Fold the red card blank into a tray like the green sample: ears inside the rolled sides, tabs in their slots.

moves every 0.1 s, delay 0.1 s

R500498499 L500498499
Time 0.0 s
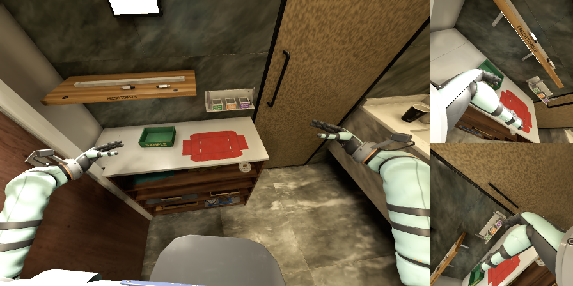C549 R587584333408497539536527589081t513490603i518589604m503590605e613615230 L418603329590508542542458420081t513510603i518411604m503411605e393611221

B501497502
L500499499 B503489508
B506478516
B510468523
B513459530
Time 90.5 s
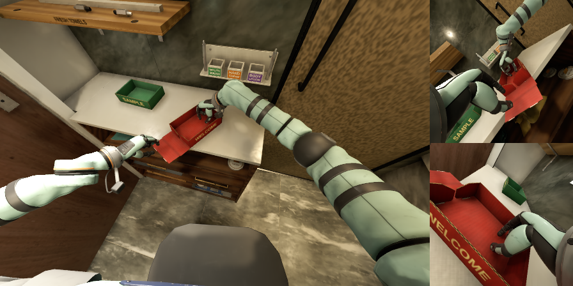C557 R491622355484598491418492557010t513524604i513557606m505537563e565583292 L451610311528588538449547428011t512478604i513444605m505463562e371572232

L501499501
hold
Rt499495501
hold
hold
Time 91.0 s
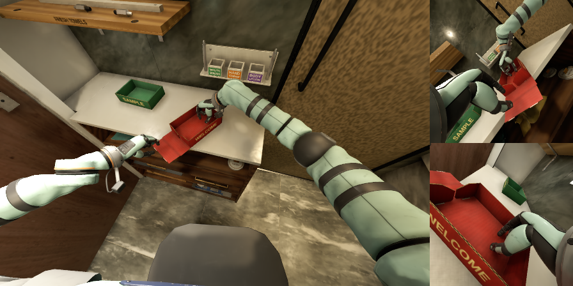C557 R491622355484598491418492557011t513524605i513557606m505537563e565583293 L452610312528588538449547428011t512478604i513444605m505463562e371573232

Rt499494501 L496513491505495497500
L490528483510490494500
L488534482511489494500
L491537486509492496500
Rt499494501 L497543493506495497500
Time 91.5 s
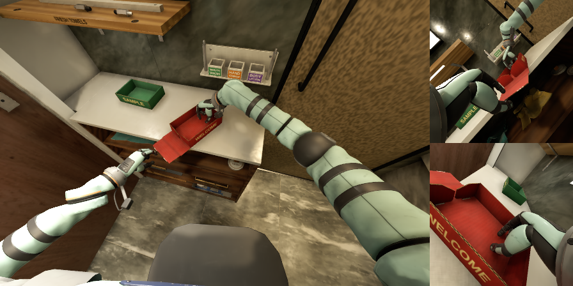C557 R491622355484598491418492556011t512523604i513557606m505537563e566583293 L448622306529580553463560429011t512478604i513444605m505463562e380591212

L503544500503498498500
Rt500493501 L510529508
L515510515
L514495515
Rt499493501 L511485511
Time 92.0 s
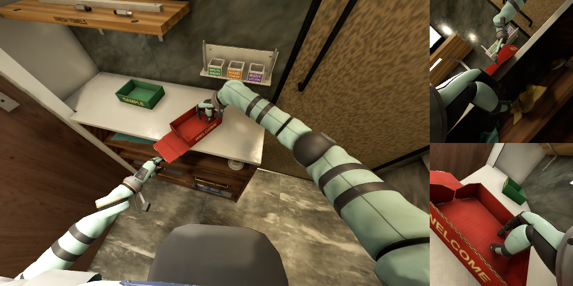C557 R491622355484598491418492557011t513523604i513557606m505537563e565583292 L451637309529577557466564431011t512478604i513444605m505463562e393606206

L508477507
L506472505
Rt499492502 L506471506501501500500
L508472508
L510473510500502500500
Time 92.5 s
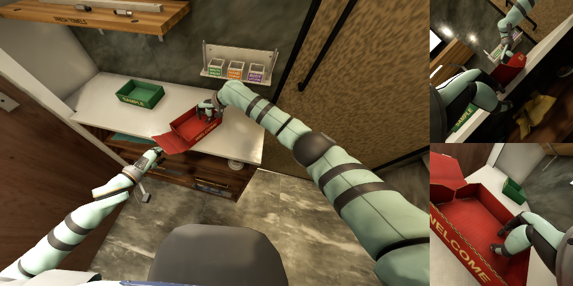C557 R491622355484598491418492556012t513523604i513557606m505537563e565583292 L455624313529577557465564432011t512478604i513444605m505463562e390605214

L510475513500503500500
L511477515500505500500
L513479517500507500500e487484538
L514483519500508500500e489482541
Rt499491501 L515487521500509500500i500499500
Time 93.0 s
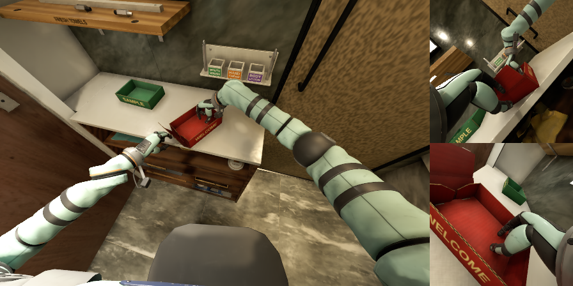C557 R491622355484598491418492556012t513523605i513557606m505537563e565583292 L462612321534577554459564435011t512478604i513444605m505463562e385600230

L516493521500509500500
L514499519500509500500i500498500
L511503514497506503500
L508505510493503506500i499495501
Rt500491501 L506505507489501508500i499495501
